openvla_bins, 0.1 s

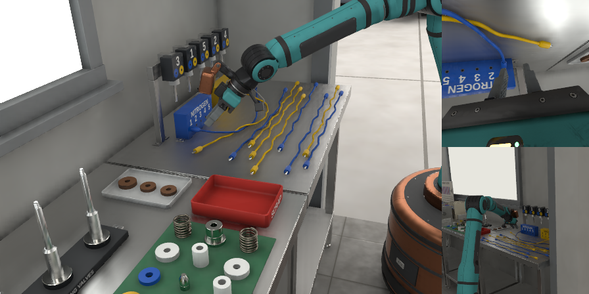R -33 -81 1262, -62 67 40, -9 44 -89, 31. Camera 1349, -6 -90 -44

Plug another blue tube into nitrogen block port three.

131 129 124 127 115 121 71
